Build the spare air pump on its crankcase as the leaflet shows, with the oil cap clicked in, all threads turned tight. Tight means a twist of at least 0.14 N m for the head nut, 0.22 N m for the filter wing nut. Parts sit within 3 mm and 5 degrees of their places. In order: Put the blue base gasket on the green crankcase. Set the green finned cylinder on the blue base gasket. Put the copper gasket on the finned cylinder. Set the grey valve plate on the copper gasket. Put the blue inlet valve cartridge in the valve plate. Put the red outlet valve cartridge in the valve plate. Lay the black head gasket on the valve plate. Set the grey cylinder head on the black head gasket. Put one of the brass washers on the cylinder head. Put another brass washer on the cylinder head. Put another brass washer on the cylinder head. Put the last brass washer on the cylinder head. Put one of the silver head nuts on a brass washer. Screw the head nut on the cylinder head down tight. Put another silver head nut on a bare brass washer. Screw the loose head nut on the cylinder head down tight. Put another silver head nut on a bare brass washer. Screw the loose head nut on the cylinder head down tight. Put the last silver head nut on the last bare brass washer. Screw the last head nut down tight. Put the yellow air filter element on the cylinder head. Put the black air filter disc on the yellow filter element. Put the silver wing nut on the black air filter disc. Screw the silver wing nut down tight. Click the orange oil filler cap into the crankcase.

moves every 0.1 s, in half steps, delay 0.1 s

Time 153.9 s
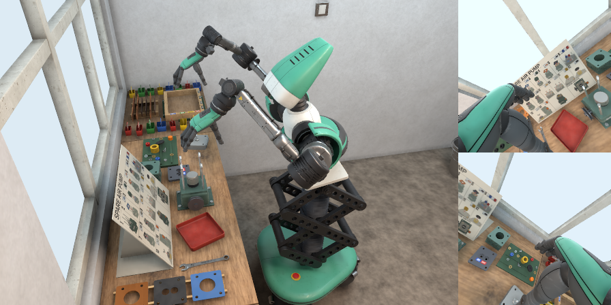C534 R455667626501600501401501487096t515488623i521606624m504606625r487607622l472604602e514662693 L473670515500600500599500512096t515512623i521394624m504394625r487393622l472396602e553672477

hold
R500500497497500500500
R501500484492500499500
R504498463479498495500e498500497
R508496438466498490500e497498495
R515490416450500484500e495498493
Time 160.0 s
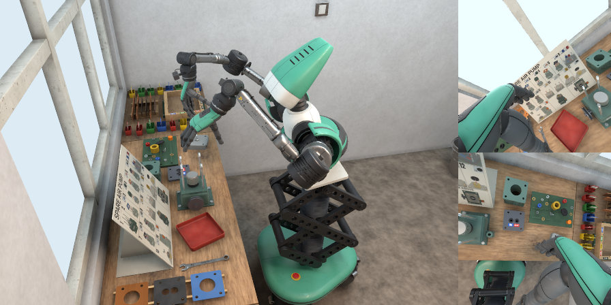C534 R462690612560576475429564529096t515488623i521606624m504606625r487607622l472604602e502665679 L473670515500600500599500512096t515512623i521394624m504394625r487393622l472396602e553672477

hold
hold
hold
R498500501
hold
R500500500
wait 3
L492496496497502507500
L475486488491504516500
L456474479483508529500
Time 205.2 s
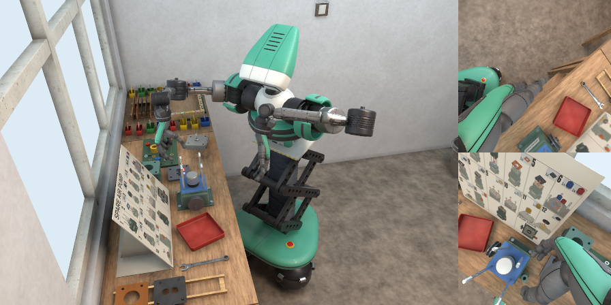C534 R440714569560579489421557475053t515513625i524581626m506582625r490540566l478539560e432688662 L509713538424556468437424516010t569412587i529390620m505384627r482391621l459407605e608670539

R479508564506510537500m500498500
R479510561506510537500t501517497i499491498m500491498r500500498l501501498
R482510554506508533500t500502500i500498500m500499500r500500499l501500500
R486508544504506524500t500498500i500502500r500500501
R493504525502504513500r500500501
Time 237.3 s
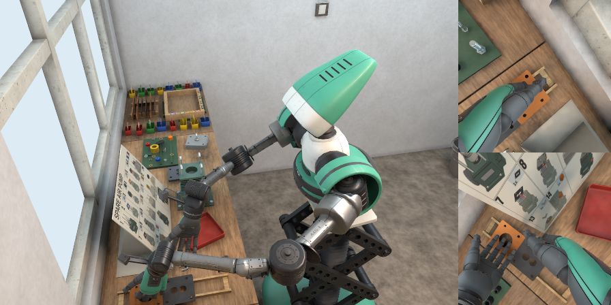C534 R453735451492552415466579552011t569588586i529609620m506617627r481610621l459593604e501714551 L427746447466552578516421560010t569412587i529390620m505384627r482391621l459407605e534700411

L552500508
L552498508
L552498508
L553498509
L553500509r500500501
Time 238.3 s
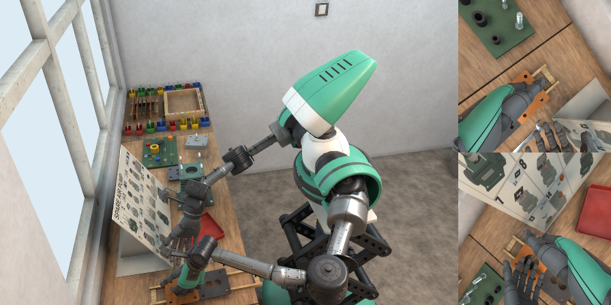C534 R453735451492552415466579552011t569588586i529609620m506617627r481610621l459593604e501714551 L453746451466552578516421560010t569412587i529390620m505384627r481390621l459407605e554697398

L502452489
L506456457
L512468426
L513480425
L509488443
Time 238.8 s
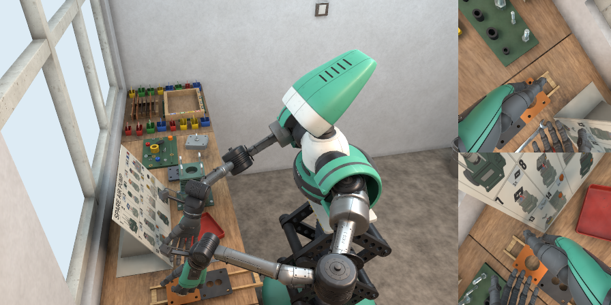C534 R453735451492552415466579552011t569588586i529609620m506617627r481610621l459593604e501714551 L455737442466553578516421560010t569412587i529390620m505384627r482390621l459407605e558695396

L505494472
L501498492
hold
hold
R495522496499496498500e498496504 L498522497500494500500
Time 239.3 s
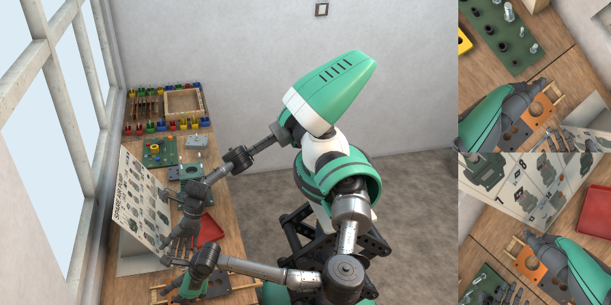C534 R453735451492552415466579552011t569588586i529609620m506617627r481610621l459593604e501714551 L456736434466552578516421560010t569412587i529390620m505384627r482390621l459407605e561694395

R490544492499490498500e495494506 L495544493500490500500
R489556495500490500500e496496508 L495554493500490500500
R494552495500494500500e496498505 L496550498500494500500
R501536487e499492496 L497532509
R506518481e500490486 L497518519500498500500
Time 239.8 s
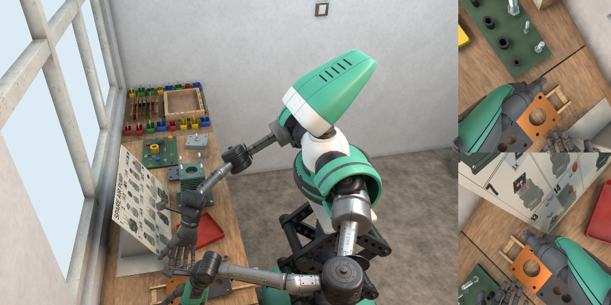C534 R451746449497552415464579550011t569588586i529610620m506617627r481610621l459593604e500714552 L455746433462552576512421560010t569412587i529390620m505384627r482390621l459407605e561696395

R508506477e502486482 L496504522m500499500
R507502478e499486481 L496502522
R505490482m498502499e495478489 L495488518m499499500r499500500
R500474490e490470500 L497474509
R501462494l500499501e488466504 L499462506m499500500r499502500l500501500
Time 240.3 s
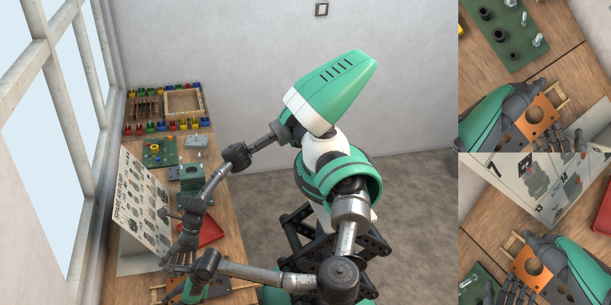C534 R452747445497553415464578551011t569588586i529610619m506618626r481611621l459595604e499707549 L454746438461553575511422561011t569412587i529390620m506382626r482389621l459406604e559696396

R505462497r501498501e490468502 L502464506
R505476497r501497501l500497501e494478502 L502476506i500502500m499501501
Rl500497501e497492500 Lr500503501
Ri500498501m500499501r501496501 Lm500502501l500502501
R502496496l500497501 Ll500503501
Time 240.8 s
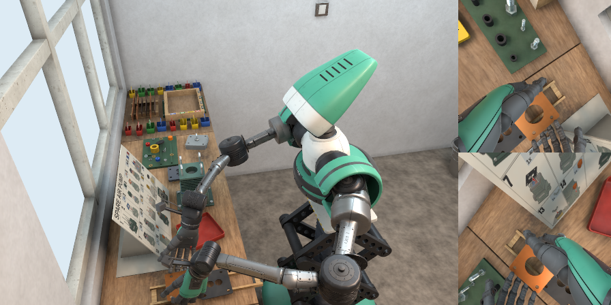C534 R452741445497553415464578550012t569588586i529610619m505618626r481611620l458595604e497703549 L454741438461553575511422561011t569412587i529389619m505382627r481389620l459405604e559695396

Rr501496501l500496501 L499494506i500503501r500503501
R503492498 L500492507m501502500r501504501
R500476507497496500500e491482511 L498476518503496500500
R497454519497490500500r501496502e484468526 L496454532503490500500
R494430533497486500500l500496502e482464537 L494430548503486500500i499503501
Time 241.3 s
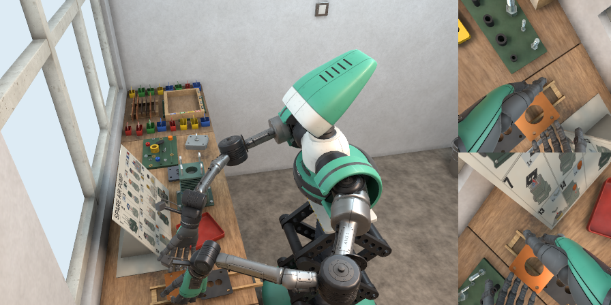C534 R452740446498553415463578550011t569588586i529609620m505617627r482610621l458594604e497701551 L454739438460553575510422561010t569412587i530390619m505383627r482390621l459406604e559695396

R494412543497482500500 L495414559503484500500
R492404547497480500500 L496406564501482502500i499503502l500503501
R492404547497480500500 L496404564502480503500r500503502e465472512
R492404547497480500500l501496501 L495404562504480502500e458468517
R493404546497478500500i499499500r501496501 L493404563504480502500e453468523
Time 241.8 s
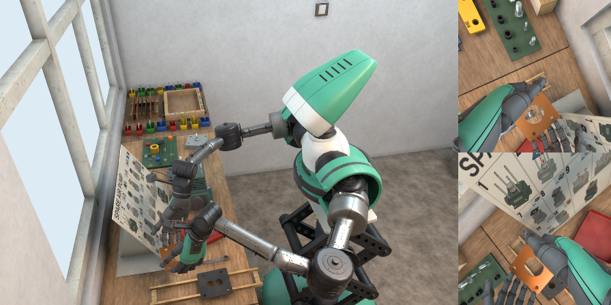C534 R449719458511553416456578544011t569588586i529610620m505617627r482610621l458594605e493692561 L452718451449553568501422563010t569412587i529391620m505384627r482390621l458406604e552689398

R491410553497476500500 L491408572504478502500
R489420561496474498500 L493418581504474502500
R488444574496470498500i499498501 L491444596503470500500i500502500r501504501
R485466584496466498500l500496500 L489466607502466503500l501504501
R484486589498462497500 L487484614502464503500
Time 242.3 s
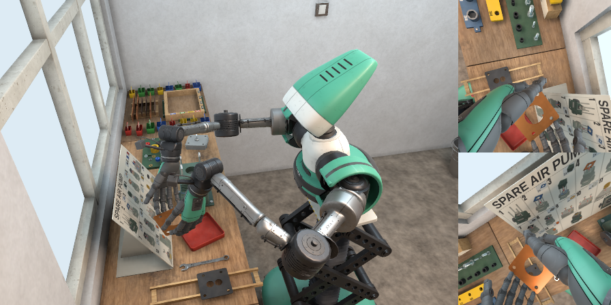C534 R446697478532553422446578532011t569588586i530610619m505617627r482610621l459594605e491684572 L450697471434554553485422561010t569412587i529391620m505384627r481390621l458406604e534680410

R484494589498462497500 L487492614502462503500
R487496587497462500500i499497501m501499500e501498536 L486496612502462503500m501501501
R489498586497464500500e500492532 L485496608503464505500r501504501
R493498571498470497500i499496501l500495502 L488496591503470505500
R498498550498478497500m500498500 L491494567502476506500m500502501
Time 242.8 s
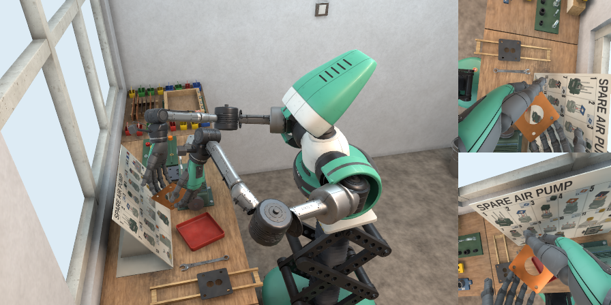C534 R440696503555554436439578513012t569588586i530611619m506617627r482610621l459594604e492683581 L447696498421554529466422553010t569412587i529391620m506383627r481390621l459406604e517674433

R503498522498486497500 L492496537502486506500l501505502
Ri498495502 L495496513503494505500
R510498493r501495501 Li500502501
hold
Ll501506502
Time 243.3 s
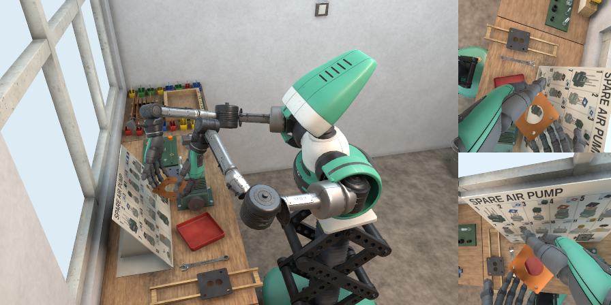C534 R440696508560553440438578508011t569588586i529611619m505617626r482610621l459593604e492683581 L447696504419554523462422550011t569412587i529390620m506383627r481390621l459406604e515673438

Ri498495502m501499501l500495502 L493498505m500503500r502505501 B500498501
B498494504
Ri498494502r501496502 B497489508
Rm500498501 B495484511
Lm500502501l501506502 B494479514
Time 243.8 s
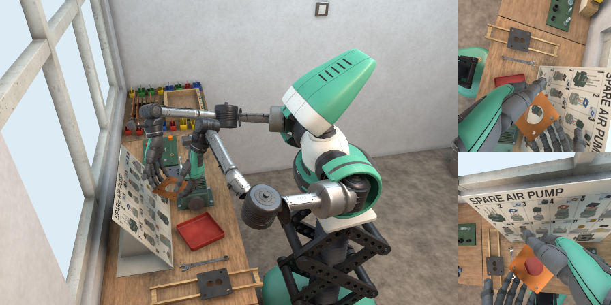C534 R440697509560554441438578507011t569588586i529610619m506617627r482610621l458594605e491683583 L448696505419554522462422550010t569412587i530390620m506384626r482390621l459406604e516674440

Li499502500r501505502 B493474517
Ri498494502 B492470520
Ll501507502 B491466523
Li499503501 B490462526
Ri498494502r501495502l501495501 B489458528
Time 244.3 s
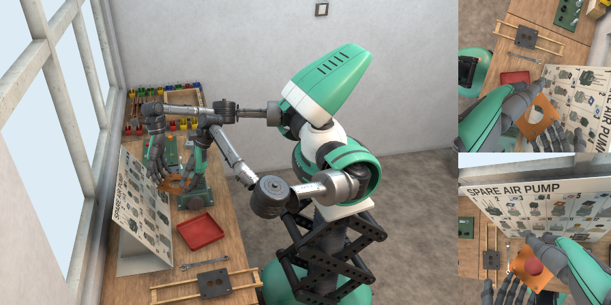C534 R442696514564554445437578503011t569588586i529610620m506617627r482610621l458594605e489683591 L450696510418554517458422547010t569412587i529390619m506384627r482390621l458406604e523674450

B488455531
Lm500501501 B487452533
Lr501504502 B486449534
Ri498494502 B486446536
Rr500495501 Li499503502l502507502 B486444537
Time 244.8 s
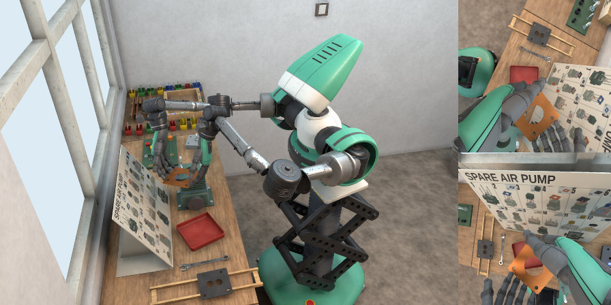C534 R447696524571554454437578495011t569588586i529610620m506617627r482610621l459593604e481683608 L455696521416554506453422542010t569412587i529390619m506383627r482390621l458407604e536674474

B486443538
B485443539
Rr501496501 B485442540
Lr501505501 B485442539
Ri498493502 Lm500502500 B485442539
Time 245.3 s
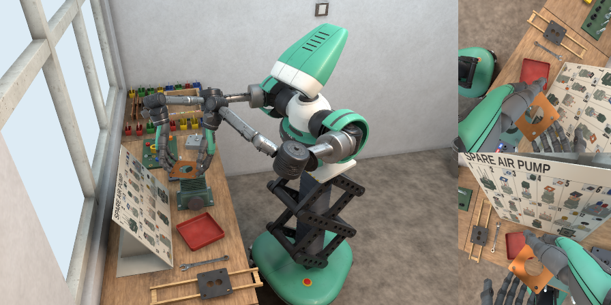C534 R449696535577554465439578486011t569588586i529610620m506617627r481609621l459593604e472683623 L458696534416554494447422534010t569412587i529390620m506383627r482390621l458407604e545673499

Rm500498500 B485443538
B486443538
Rm500499500 Lr501504501 B486445537
Li499503500m500501500 B486448535
Rr501497501 B487451533
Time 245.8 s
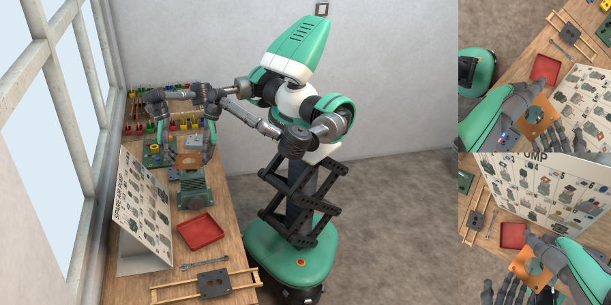C534 R450696546581554475441578478010t569588586i529610620m506616627r482609621l459593604e462683635 L459696546418554483443422527010t569412587i529390620m505384627r482391621l458407604e549673519

B488453532
Ll503507501 B489456530
B489460527
B490464524
B491467522
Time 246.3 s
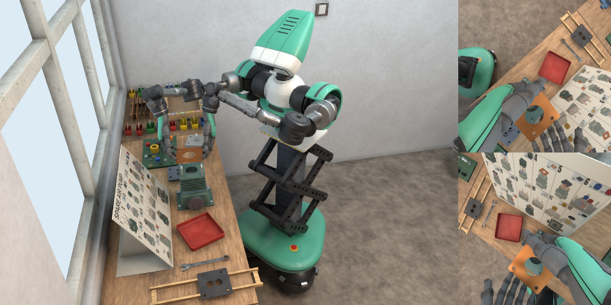C534 R450696556583554485445578471010t569588586i529610620m506616627r482609621l459593604e450683646 L458696557421554473440422520010t569412587i529390619m505384626r482391621l459407604e552673543

Lm500500501l502507502 B492472519
Li499503502r500503501l502507503 B493477516
Ri497493502 B495482512
B497486509
Rm500500501 Lm500501500 B498491506
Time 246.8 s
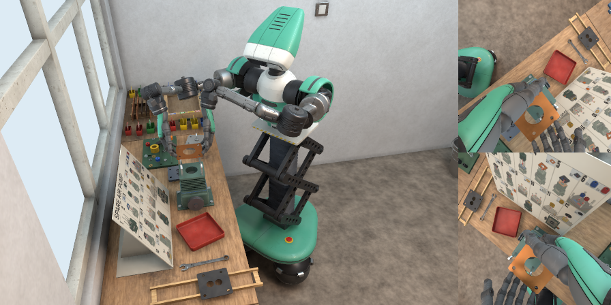C534 R449696562584554490446578467010t569588586i529610620m506616627r482609621l459593604e445683651 L458696563422554468439422516011t569412587i529390620m505383627r481390621l458406604e551673554

hold
Rr501497501l501496502
Rm500499500
Li499504501
Ll503507502
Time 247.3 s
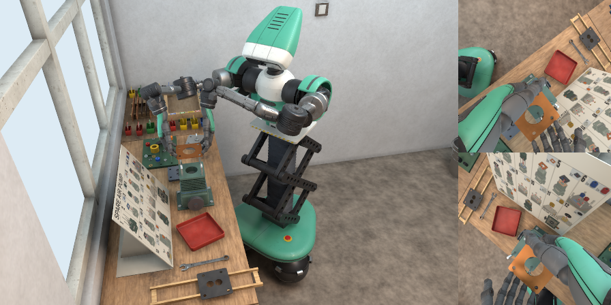C534 R449696562584554491447578467011t569588586i529610619m506617627r482610621l459593605e444683651 L458696563423554467439422516010t569412587i529390620m505383627r481391621l458406604e551673554

Ri499492502r500497501
Rl500496501
Li499504501
hold
Ri499492503 Lm501501500r501503502
Rm500499500 Ll501507502
Rl500495501
R513498501 L495496496
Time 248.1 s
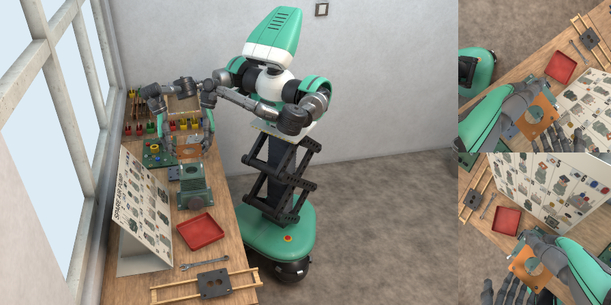C534 R449696562584554491447578467011t569588586i529610620m505617627r482610621l459594605e444683651 L458696563423554467439422516010t569412587i529390619m506383627r482390622l460407604e551673554

R517498483503498498500 L498498480500498507500r501503501
R521500464504498499500m500499500l500495501 L503500462501496509500i500504501l500507502
R525506458503496500500 L504504456r501503500
R524512464m500499500 L503510462499498508500
R518514480 L497514478499498508500r501503500
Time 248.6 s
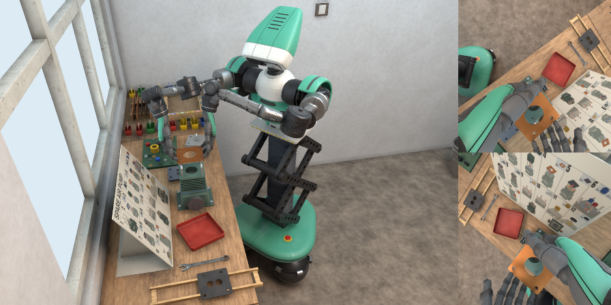C534 R451698554583556493445577467010t569588586i529609620m505616626r482610621l459593604e450679643 L459698556422553467441421514010t569412587i529390619m506383627r482391621l459407605e556675552

R514516495502500496500 L494514492m500501500
R511516502i500492502r501497502 L492512499
R511514502 L492512499
R513510501i500493502 L493508497i501505502l500507502
Rm500499501r500496501 L493504497
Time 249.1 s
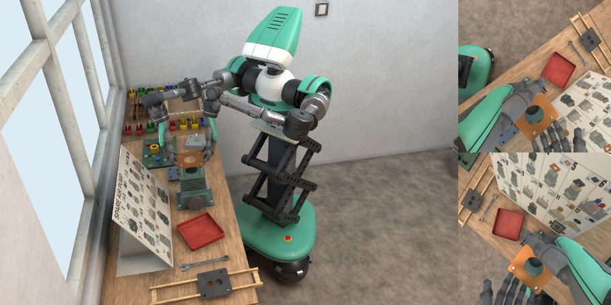C534 R451702553582556493445577467010t569588586i529609620m505616626r482610622l459593604e451681643 L459701555422552467441420514010t569412587i529390619m506384626r482391621l459407605e557677551

Lm499500501
Rl499495501
hold
R514516500r500497500 L493514497m500501500
R514534500 L493534497l499507502
R510540500 L496536498i501505502r501502501
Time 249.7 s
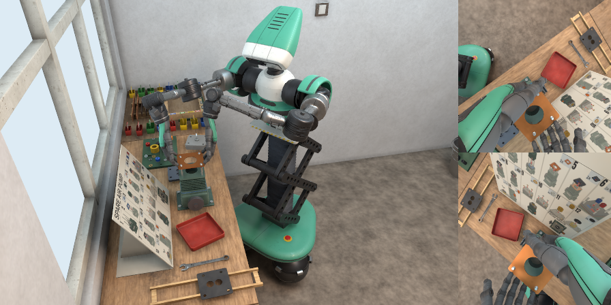C534 R451704553582556493445577467010t569588586i529609620m505616627r482609621l459593604e450683643 L460704555422552467441420514010t569412587i529390620m505383627r482391621l459407605e557679550

R507530500m501500500l499495502 L499528498m501500500
R502518499i500494501 L504516499
R496510501m500501500 L509508503r501502501l500505501
R492508499 L514508502r500501501
R489508498i500498501m499503499r500501500l501500500 L516506501i499498499r499499500l500500499
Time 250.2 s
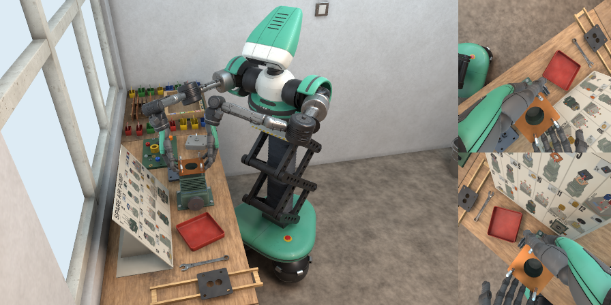C534 R450710553583555493446577467006t569588586i529605621m507613628r482607621l458589606e450685643 L461710555421551466442420514008t569412587i530395621m506384627r483392622l458412606e560682549

R486492498i500503500m499506498r500502500l501503499 L513490501i499496498r499499500l500495499
R487472499i500505499m499508497l501504499 L511470502r499498499l500494499
R492454499i500505499l500503499 L508454501r500499499l500496499
R496450501i500503499m499500500r500501500 L508448501
R498464501m500499500 L507462503
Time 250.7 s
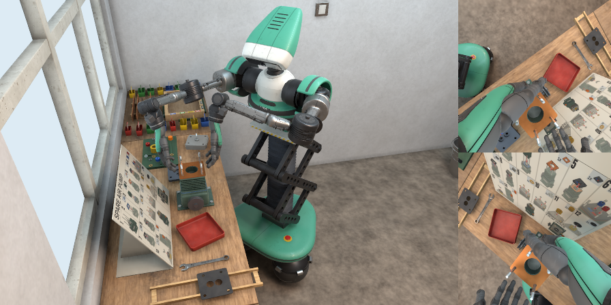C534 R446704552584555493446578468011t569588586i529609620m505618626r482609621l459593605e454679639 L464704555421550466443419514010t569412587i529391619m506384627r482391621l458407605e562679549

R500484500
hold
R500500500 L497500500
hold
hold
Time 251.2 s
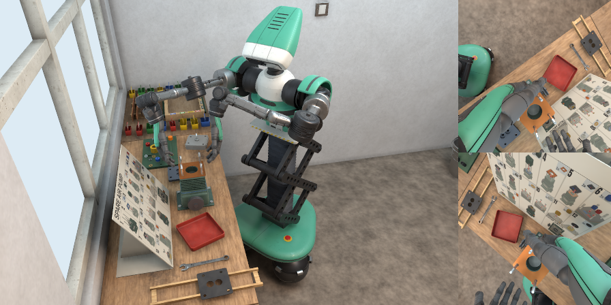C534 R446701552583555493446578468011t569588586i529609620m505617626r482610621l459593605e455677638 L465701556421550466443419514010t569412587i529391619m506384627r482391621l458407605e561678549

hold
B504505500
B511515501
B519525502
B524531503
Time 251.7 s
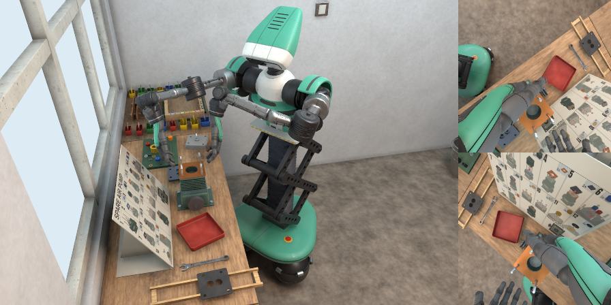C534 R447700549584554493446578467011t569588586i529609620m505617626r482610621l459593605e456677631 L465700552421550466443419515010t569412587i529391619m506384627r482391621l458407605e563678542

B524531504
B519524503
B511513501
hold
hold
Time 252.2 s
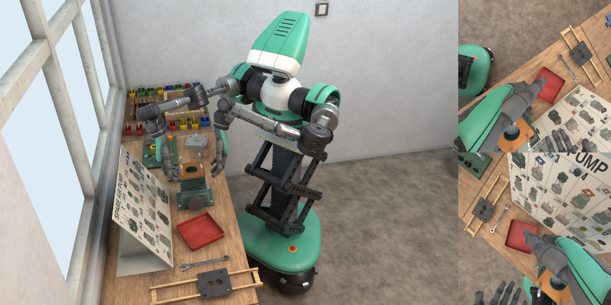C534 R452701529583555495447578468011t569588586i529609620m505617626r482610621l459593605e459677617 L470701533421550466443419513010t569412587i529391619m506384627r482391621l458407605e566678529

hold
hold
hold
hold
hold
